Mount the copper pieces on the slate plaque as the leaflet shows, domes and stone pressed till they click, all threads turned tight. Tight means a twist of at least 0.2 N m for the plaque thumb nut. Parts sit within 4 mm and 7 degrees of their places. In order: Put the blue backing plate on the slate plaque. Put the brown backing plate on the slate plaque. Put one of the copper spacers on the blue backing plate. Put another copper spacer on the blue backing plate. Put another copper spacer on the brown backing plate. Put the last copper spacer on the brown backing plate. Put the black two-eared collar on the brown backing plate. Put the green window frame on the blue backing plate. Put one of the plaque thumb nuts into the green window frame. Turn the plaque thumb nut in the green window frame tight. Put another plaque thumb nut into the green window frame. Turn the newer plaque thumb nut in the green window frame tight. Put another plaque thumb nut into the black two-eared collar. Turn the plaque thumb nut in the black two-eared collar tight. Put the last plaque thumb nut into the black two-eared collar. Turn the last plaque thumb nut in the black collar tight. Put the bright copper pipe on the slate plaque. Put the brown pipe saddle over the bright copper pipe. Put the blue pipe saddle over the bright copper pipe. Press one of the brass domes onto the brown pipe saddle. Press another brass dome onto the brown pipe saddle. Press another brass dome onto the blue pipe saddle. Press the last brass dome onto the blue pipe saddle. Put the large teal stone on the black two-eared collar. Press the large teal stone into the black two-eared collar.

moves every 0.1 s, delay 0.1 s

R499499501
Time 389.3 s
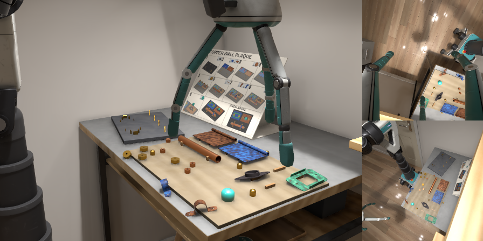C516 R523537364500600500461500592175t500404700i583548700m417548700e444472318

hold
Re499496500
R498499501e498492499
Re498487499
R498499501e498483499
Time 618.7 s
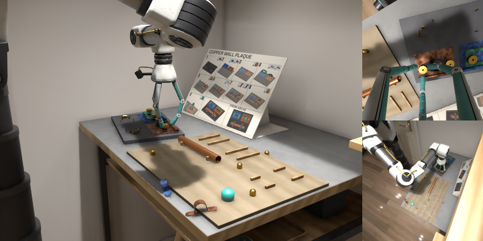C516 R486586533501600500518500598031t500478699i519511699m481511699e505499445

R499498500500427500500e508481503
R499499500500427500500
R499499500500427500500
R499499500499428500500
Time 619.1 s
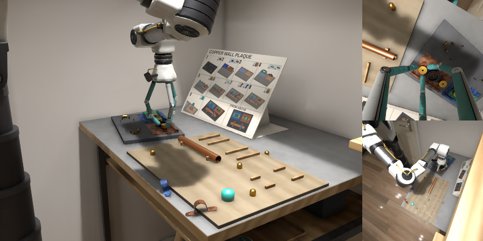C516 R486586533500600500438500578031t500478699i519511699m481511699e507493446

R499499499500428500500e506482504
R499498499500427500500
R499498500500427500500
R499499500500427500500
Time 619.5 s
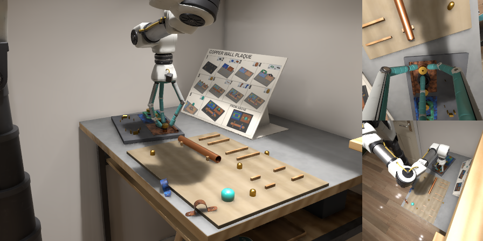C516 R487586533500600500400500504031t500478699i519511699m481511699e509487448

R498499500500427500500
R499499500500427500500
R498499500500427500500e503484506
R499499500500428500500t500501500i498499500m502499500
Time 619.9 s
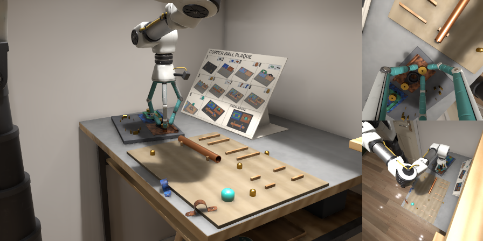C516 R486586533500600500431500427031t500478699i519511699m481511699e510483450

R499500500500428500500t500507500i496498500m504498500
R499502500500431499500t500509500
R498502500500451500500t500504500i496498500m504498500
R498502499500478500500t500498500i496498500m499500500
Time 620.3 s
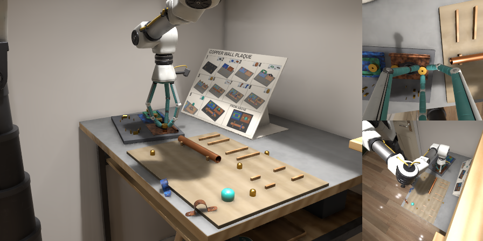C516 R487587533500600500502500400022t500484699i515509699m484510700e511479452

R498501499500515500500i496498500
R499500499500545500500t500504499i497499499m503498499e499508497
R498499500500565500500t500510498i491495497m511494497
R498499500500573500500
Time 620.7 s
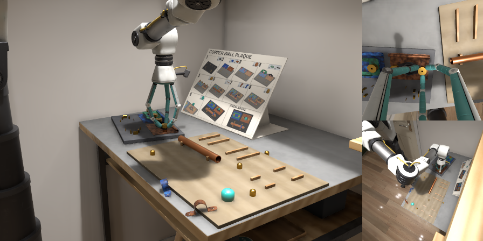C516 R487587533500600500477500403021t500483699i514507700m484509699e510480452

R498499500500575499500t500509497i488495495m511493496
R498499500500575499500t500510497i486494495m511491496e497515494
R499499500500575500500t500511497i484494494m513490495
R499499500500575500500t500512496i483493494m515489494
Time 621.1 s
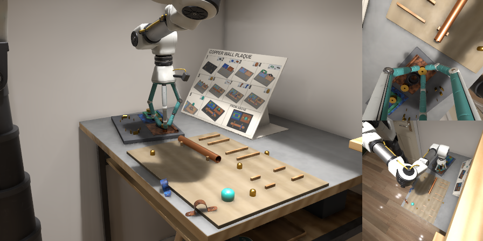C516 R486587533500600500411500455019t500484699i514506699m486510699e510485450

R499499500500576500500t500513496i482493493m516488493e497513493
R499499500500576499500t500512496
R499499501500576499500
R499499501500576499500i481493493
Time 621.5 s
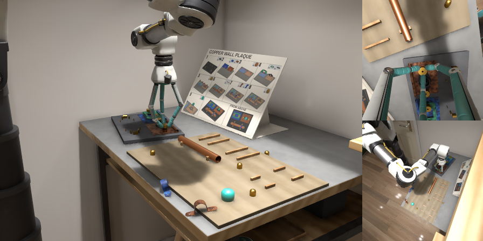C516 R486587533500600500414500551019t500485699i514506699m486510699e508491447

R500499501500576500500
R500499500501576500500e494517494
R500499500501575500500
R500499500500575499500i482494494
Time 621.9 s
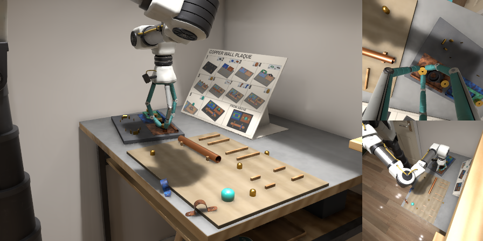C516 R486587533500600500485500599019t500485699i514506699m486510699e506497445

R500499500500576499500i481494493m515487493
R500499500500576499500e492517495
R501499500500576500500
R501499499500576500500
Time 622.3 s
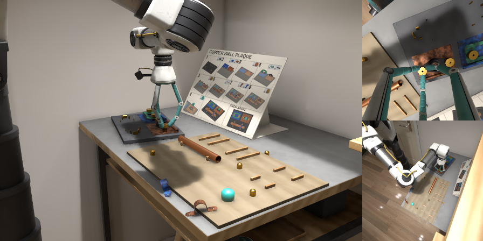C516 R486587533500600500567500574019t500485699i514507699m486509699e503503444

R501499499500576500500
R500499499500576499500e489519495
R500499498500576499500
R500499498500575499500
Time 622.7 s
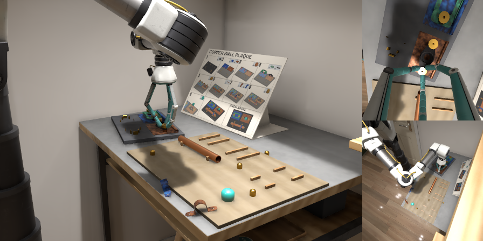C516 R486587534500600500600500495019t500485699i514506699m486509699e499510443

R499499498500575500500i481495493m516489493
R499498498500571500500t500509497i486496495m512491495e485520498
R499498499500551500500t500503499i495499499m504497499
R498497499499528499500t500499500i501500500m499500500
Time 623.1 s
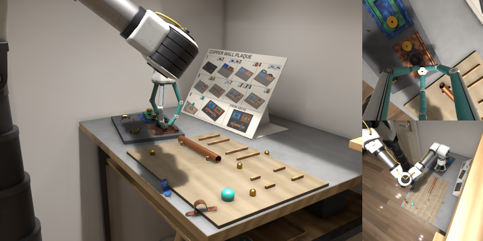C516 R487587533500600500566501424019t500484699i514507699m486509699e494517442

R498497499t500499500i501501500m499501500
Rt500499500i501501500m498501500
R499498500500500500500t500499500i501502500m498501500
Rt500498500i502502500m498501500
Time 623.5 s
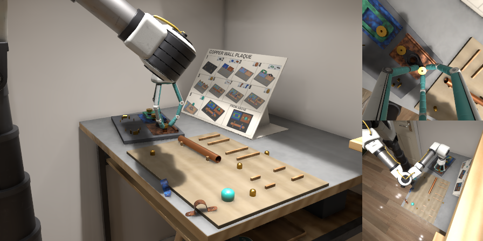C516 R487587533500600500558499419024t500481699i516508699m484510699e493518442

hold
hold
R498499500
R498498500500487500500
R498496500500464500500
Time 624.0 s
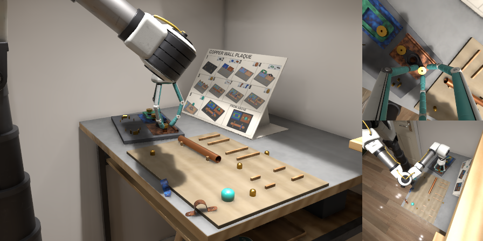C516 R487587533500600500559500419027t500480699i518509700m483511699e493518442

R499495500500442500500e516480500
R499496500500431500500t500499500i501501500m499500500e518476500
R499498500500427500500e517476501
R499499500500425500500t500499500i501501500m499500500
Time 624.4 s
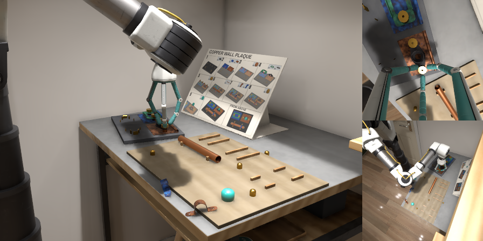C516 R486586533501600500596499471029t500479699i518510700m482511699e499511443

R499499500500425500500t500499500
R498499500500425500500i500501500
R499499499499425500500e512478502
R499499499499425500500
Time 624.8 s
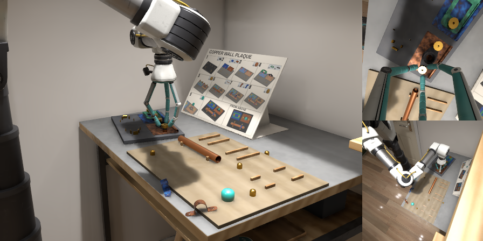C516 R486586533501600500583499555030t500478699i519511700m482511699e502504443

R499498500499425500500
R498498500500425501500
R498498500500425501500
R499499499500425500500e509479504
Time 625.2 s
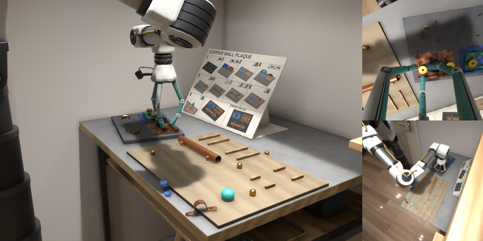C516 R486586533500600500510500599030t500478699i519511700m482511699e505498445

R499499500500425500500
R499499500500424500500
R499499500499424500500
R499499500500425500500
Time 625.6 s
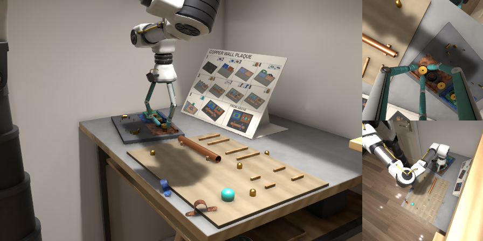C516 R486586533500600500429500571030t500478699i519511700m482511699e508491447

R499498500500425500500
R499498500500425500500e505483505
R499499499500425499500
R498499500500425500500
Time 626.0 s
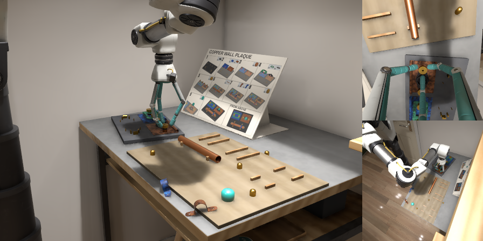C516 R487586533500600500400500502030t500478699i519511700m482511699e509488448

R498499500500425500500
R499499500500425500500e503484507
R499499500500425500500t500504500i496497500m504498500
R499501500500425500500
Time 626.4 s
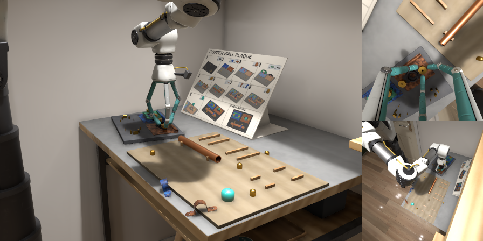C516 R486586533500600500435500424030t500478699i519511700m482511699e510483450

R498503500500438500500t500504500i496497500m504498500
R499503500500461500500t500504500i495498500m504497500
R499502499500495500500t500504500i496498500m499500500
R499500499500531500500t500503499i496498498m504498498
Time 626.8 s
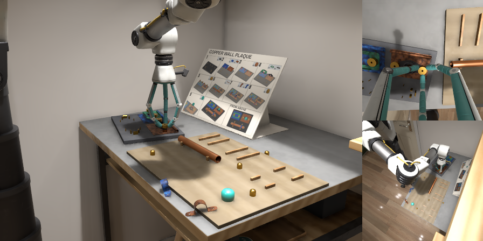C516 R487587533500600500504500400022t500483700i514508700m485509700e510479452

R498500499500557500500t500507497i490494495m512494495e499510495
R498500499500570500500t500512495i484492493m518489493
R498499500500574499500t500511496i485494495m514490495
R498499500500575499500t500512496i483494494m515489494
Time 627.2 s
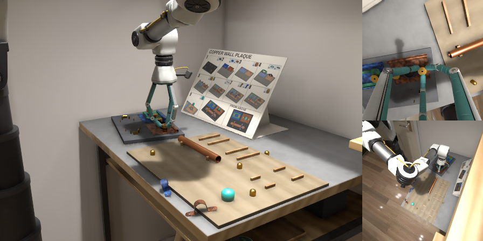C516 R487587533500600500455500411019t500484699i514506699m486509699e510482451

R499499500500576499500i482494494m516488494
R499499500500576500500e497513494
R499499500500576500500
R499499501500575500500
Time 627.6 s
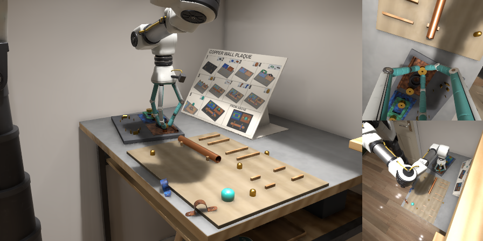C516 R486587533500600500402500479019t500485698i513506699m486509699e509487449

R499499501500575500500
R499499501500576499500
R500499500500576499500
R500499500500576499500i481494494m516487494e494516494
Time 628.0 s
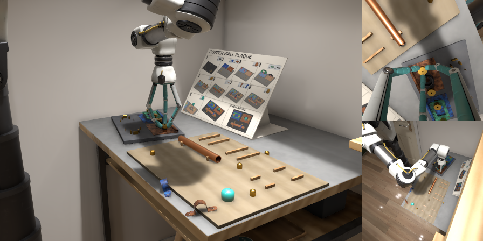C516 R486587533500600500429500570019t500485698i514507699m486509699e507494446

R500499500500576499500
R500499500500576500500
R500499500500576500500e493517494
R500499500500575500500
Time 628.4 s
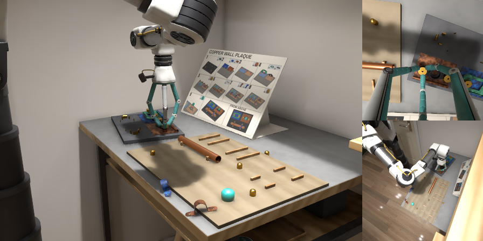C516 R486587533500600500499500600019t500485698i514507699m486509699e505499445

R500499499500575499500i481495493m515487493
R500499499500576499500
R500499499500576499500e490518495
R500499499500576500500
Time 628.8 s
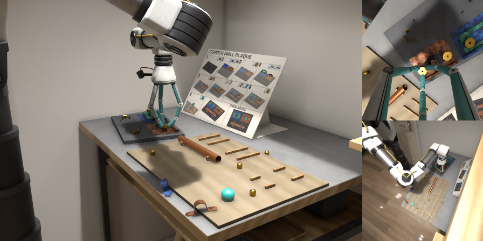C516 R486587533500600500576500565019t500485698i513507699m486509699e502505443

R500499499500576500500
R500499498500576500500
R499499498500575500500e485521497
R499499498500575499500
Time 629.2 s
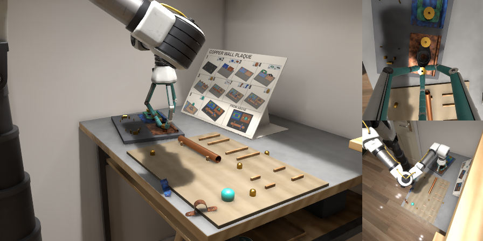C516 R486587534500600500596500470019t500484698i513507699m485508699e496514442

R498499499500562499500t500506498i491498497m508494497
R498498499500539500500t500501500i500500501m500501500
R498497499t500499500i501501500m499501500
Rt500499500i501501500
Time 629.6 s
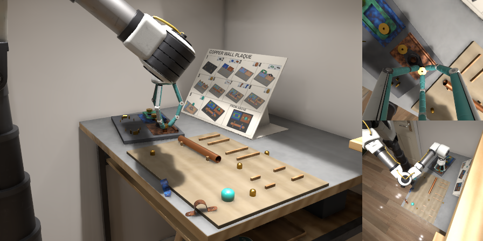C516 R487587533500600500558500419021t500483699i514507700m485509699e492519441

Rt500498500i501502500m498500500
Rt500498500i502501500m498501500
Rm498501500
hold
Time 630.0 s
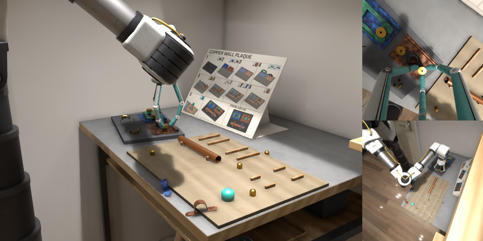C516 R487587533500600500556500417026t500481699i516509699m483509699e492519441

R498499500499496500500
R498497500499476499500e509489501
R498495500500452499500t500499500
R499495500500435500500i501501500
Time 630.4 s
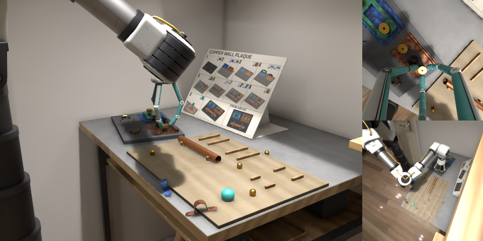C516 R486587533501600500574499433027t500480699i517509699m482510699e494516442

R500497500500428500500i502502500m499501500
R499498500500426500500t500499500e517476501
R499498500500425500500
R499498500500425500500t500499501
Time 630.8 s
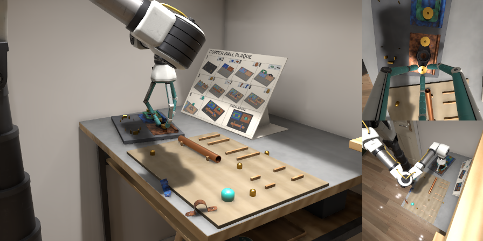C516 R486586533501600500600499501030t500479699i519510699m481511699e498511442

R499499500499425501500
R499499500499425500500e512479503
R499499500499424500500
R499499500500424500500
